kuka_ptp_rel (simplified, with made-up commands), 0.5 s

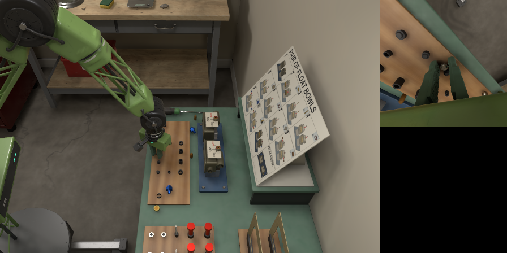R joints 0 36 116 0 28 -49, 759 3 891, 0 0 -100, -75 66 0, 19. Torso joints 610. Base. Camera 740 -722 1866, 14 65 -75, 98 -20 1

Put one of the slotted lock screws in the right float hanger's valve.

GRIP(7.8)
